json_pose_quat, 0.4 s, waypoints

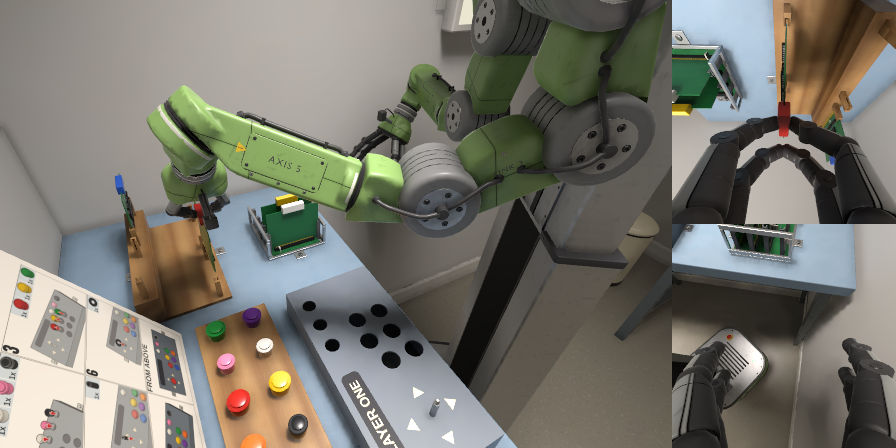R 237 -302 76, 44 37 -82, 69 -72 4, 126, tips 18 -74 147, 18 74 147, -18 74 147, -18 -74 147. L 561 95 182, 36 -50 -79, 83 56 2, 4, tips 19 10 144, 18 -11 144, -18 -5 146, -18 3 146. Base. Camera 266 609 551, 6 -80 -60, -99 -10 3
{"right": {"position": [0.237, -0.302, 0.076], "rotation": [0.094, -0.883, -0.361, -0.285], "gripper": 0.126, "thumb": [0.018, -0.074, 0.147], "index": [0.018, 0.074, 0.147], "middle": [-0.018, 0.074, 0.147], "ring": [-0.018, -0.074, 0.147]}, "left": {"position": [0.561, 0.095, 0.182], "rotation": [0.291, 0.448, 0.833, -0.144], "gripper": 0.004, "thumb": [0.019, 0.010, 0.144], "index": [0.018, -0.011, 0.144], "middle": [-0.018, -0.005, 0.146], "ring": [-0.018, 0.003, 0.146]}, "base": [0.000, 0.000, 0.000]}

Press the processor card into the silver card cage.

{"left": {"position": [0.560, 0.091, 0.192], "rotation": [0.296, 0.436, 0.837, -0.143], "gripper": 0.000, "thumb": [0.019, -0.025, 0.118], "index": [0.018, 0.038, 0.102], "middle": [-0.018, 0.046, 0.095], "ring": [-0.018, -0.047, 0.093]}}
